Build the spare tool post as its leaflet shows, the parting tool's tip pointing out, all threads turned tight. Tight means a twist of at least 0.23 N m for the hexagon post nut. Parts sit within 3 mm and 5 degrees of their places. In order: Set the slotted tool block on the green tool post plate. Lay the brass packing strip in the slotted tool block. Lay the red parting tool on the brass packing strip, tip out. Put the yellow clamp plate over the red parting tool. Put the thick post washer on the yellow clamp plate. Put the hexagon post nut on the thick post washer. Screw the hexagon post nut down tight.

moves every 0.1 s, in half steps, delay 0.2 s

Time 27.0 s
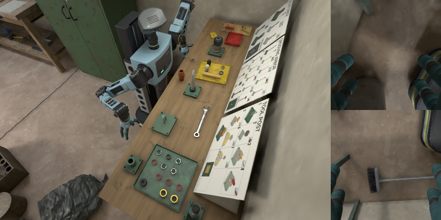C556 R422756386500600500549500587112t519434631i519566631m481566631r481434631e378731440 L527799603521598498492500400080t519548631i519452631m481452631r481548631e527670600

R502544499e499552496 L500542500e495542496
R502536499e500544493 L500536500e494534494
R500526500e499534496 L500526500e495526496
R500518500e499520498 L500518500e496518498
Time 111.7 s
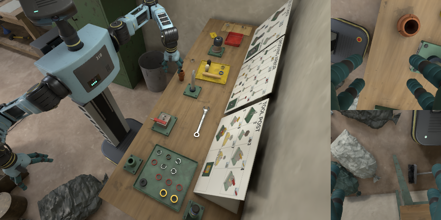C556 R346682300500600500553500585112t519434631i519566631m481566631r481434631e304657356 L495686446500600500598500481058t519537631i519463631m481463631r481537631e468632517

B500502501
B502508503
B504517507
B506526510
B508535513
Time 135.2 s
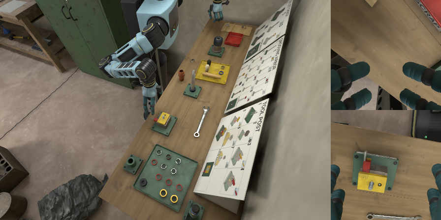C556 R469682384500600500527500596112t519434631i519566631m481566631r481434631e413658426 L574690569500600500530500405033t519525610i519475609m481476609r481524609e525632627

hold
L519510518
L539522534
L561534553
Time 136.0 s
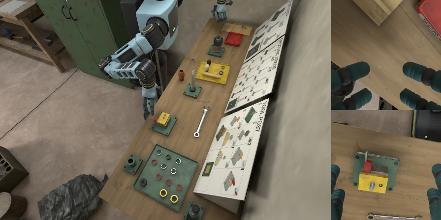C556 R469682384500600500527500596112t519434631i519566631m481566631r481434631e413658426 L588698581498600500531500405033t519525610i519475609m481476609r481524609e527633626

L579544573501498497500
L569536562
L556530552
L536518534
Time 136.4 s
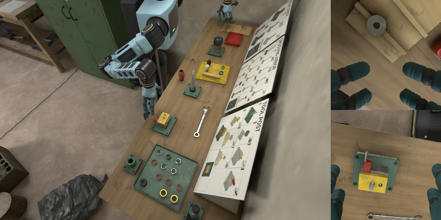C556 R469682385500600500527500596112t519434631i519566631m481566631r481434631e413658426 L600705592498600499532500405033t519525610i519475609m481476609r481524609e533634624

hold
L506502506
L501500502501500497500
hold
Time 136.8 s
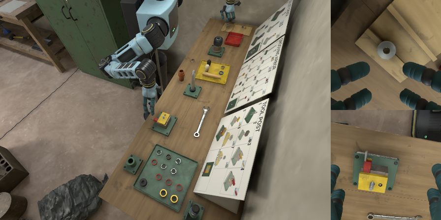C556 R469682385500600500527500596112t519434631i519566631m481566631r481434631e413658426 L604707595499600500532500405033t519525610i519475609m481476609r481524609e535634623

hold
L499518498
L499536498
L499548498
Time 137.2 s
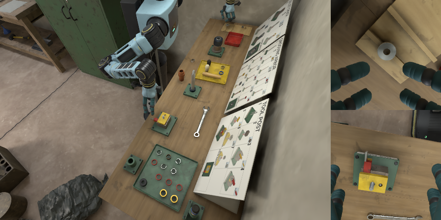C556 R469682385500600500527500596112t519434631i519566631m481566631r481434631e413658426 L604708595500600500532500405033t519525610i519475609m481476609r481524609e535635623

L500548500
L498542501
L498534501
L498526501
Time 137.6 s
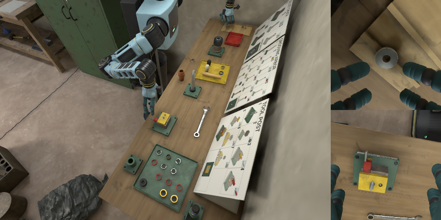C556 R469682385500600500527500596112t519434631i519566631m481566631r481434631e413658426 L604715595500600500532500405033t519525610i519475609m481476609r481524609e537636622

L500520500
hold
hold
L497502499
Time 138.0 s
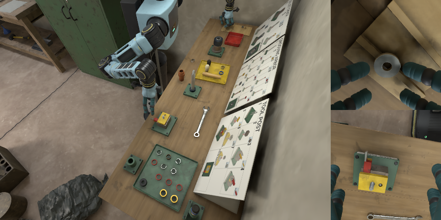C556 R469682385500600500527500596112t519434631i519566631m481566631r481434631e413658426 L604719595500600500532500405033t519525610i519475609m481476609r481524609e538637621

Lt500496500i500505500m500505500r500495500
hold
Lt500496500i500505500m500505500r500495500
Lt500494500i500505500m500505500r500495500
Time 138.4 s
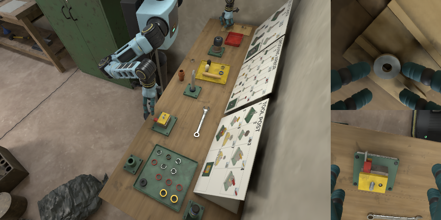C556 R469682385500600500527500596112t519434631i519566631m481566631r481434631e413658426 L604719595500600500532500405028t519522610i519478609m481479609r481521609e538637621

Lt500496500i500505500m500505500r500495500
Lt500500499i500500499m500505500r500495500
Lm500505500r500495500
Lm500505500r500495500
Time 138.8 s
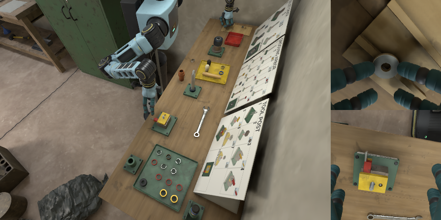C556 R469682384500600500527500596112t519434631i519566631m481566631r481434631e413658426 L604719595500600500532500405023t519520610i519480610m481485609r481515609e538637621

Lm500505500r500495500
Lm500505500r500495500
Lm500505500r500495500
Lm500505500r500495500
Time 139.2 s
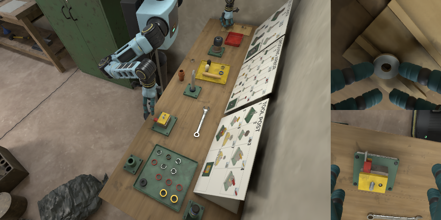C556 R469682385500600500527500596112t519434631i519566631m481566631r481434631e413658426 L604719595500600500532500405024t519521609i519480609m481490609r481510609e538637621

Lm500501500r500499500
Lt500497498i500504498m500502497r500498497
Lm500502497r500498497
Lt500497499i500505498m500503497r500497497
hold
Lt500498500
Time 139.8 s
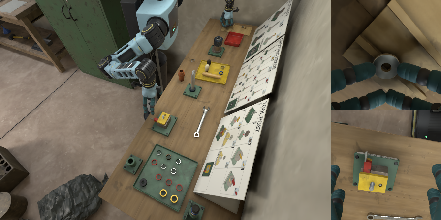C556 R469682384500600500527500596112t519434631i519566631m481566631r481434631e413658426 L604719595500600500532500405019t519518607i519483607m481493608r481507608e538637621

Li500503499m500504498r500496498
Lt500498500i500504499
L500502500t500497499i500505498m500505497r500495497
L500494500m500505497r500495497
L500482500t500496498i500507496m500506496r500494496
L497464495500502500500m500507496r500493496
